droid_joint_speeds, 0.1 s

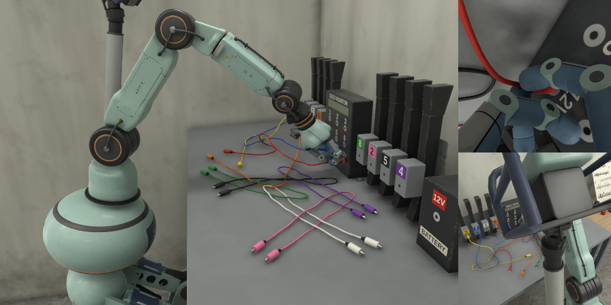R joints 11 18 100 26 17 -31, 605 -95 43, 57 -1 -82, 82 -3 57, 19, tips 0 29 103, 7 -9 131, -9 -9 132. Torso joints 140. Base. Camera 197 -1059 447, 9 94 -33, 99 -12 -6

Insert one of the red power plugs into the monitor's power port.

[-0.02, 0.04, -0.11, -0.14, 0.05, 0.15, 0.96, 0.000, 0.000, 0.000, 0.000, 0.000, 0.000, 0.000, 0.000, 0.000, 0.000, 0.000, 0.000, 0.00]
